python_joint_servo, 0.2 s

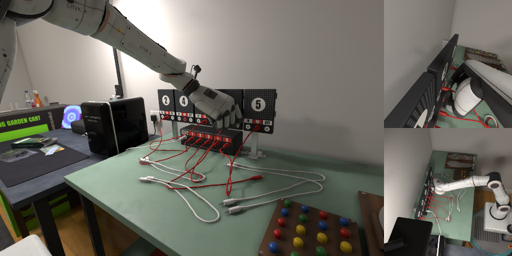R joints -6 20 93 -68 68 111, 740 -88 894, 44 0 -90, -1 -100 -1, 0, tips 21 55 153, 26 80 155, 9 63 89, -14 60 80, -31 59 72. Torso joints 328. Base. Camera 124 -385 1097, 77 58 -28, 59 -81 -6
arm.servo_j([-0.105, 0.345, 1.617, -1.185, 1.181, 1.934])
arm.gripper.move(0.000)
arm.move_thumb(0.021, 0.055, 0.153)
arm.move_index(0.026, 0.080, 0.155)
arm.move_middle(0.009, 0.063, 0.089)
arm.move_ring(-0.014, 0.060, 0.080)
arm.move_little(-0.031, 0.059, 0.072)
torso.move(0.328)
base.move(0.000, 0.000, 0.000)

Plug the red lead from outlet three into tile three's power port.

arm.servo_j([-0.105, 0.349, 1.608, -1.184, 1.181, 1.927])
arm.move_thumb(0.023, 0.062, 0.150)
arm.move_index(0.027, 0.073, 0.152)
arm.move_little(-0.030, 0.059, 0.072)
